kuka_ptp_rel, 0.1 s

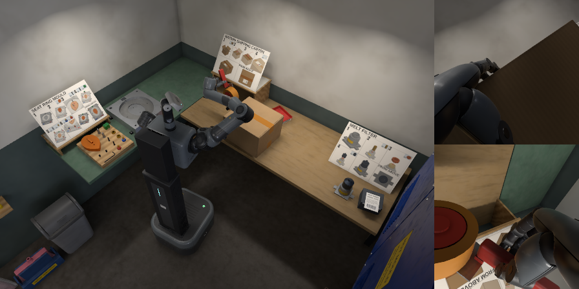R joints 127 70 -99 127 65 -57 -25, 588 -59 361, 90 -36 -26, 16 81 -56, 16, tips 16 30 123, 25 64 125, 6 61 125, -14 43 56. L joints 41 9 -79 113 -38 -70 74, 404 -239 146, 62 -42 -66, -55 37 -75, 96, tips 16 37 106, 32 -130 106, 6 -131 107, -20 -130 103. Torso joints 600. Base. Camera -922 -904 1694, 56 34 -75, 50 -87 -2

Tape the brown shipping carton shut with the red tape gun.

R: PTP_REL {A1 -0.35, A2 -0.89, A3 0.58, A4 -1.50, A5 2.92, A6 0.33, A7 -0.30}
R: GRIP(1.7)
